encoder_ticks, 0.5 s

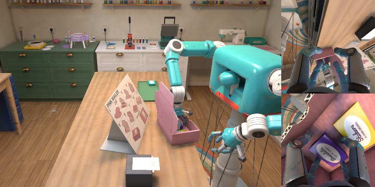R joints 99 21 -114 91 101 -50 83, 407 -41 20, -1 -1 -100, 100 1 -1, 105, tips 0 -59 124, 42 0 125, 0 59 123, -38 0 125. L joints 20 97 -34 124 112 -38 -112, 385 331 148, 32 -56 -77, 73 66 -17, 44, tips 0 29 123, 29 0 123, 0 -29 123, -29 0 123. Torso joints 501. Base. Camera 907 1010 773, -24 -87 -43, -97 26 1
3178,2283,751,3088,3202,1476,2989,105,0,-59,124,42,0,125,0,59,123,-38,0,125,2273,3151,1665,3456,3323,1615,773,44,0,29,123,29,0,123,0,-29,123,-29,0,123,501,0,0,2048

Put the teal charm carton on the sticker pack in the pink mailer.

3178,2283,751,3088,3202,1476,2989,100,0,-54,123,41,0,124,0,59,123,-47,0,123,2273,3151,1665,3456,3323,1615,773,44,0,29,122,30,0,123,0,-29,123,-30,0,123,501,0,0,2048
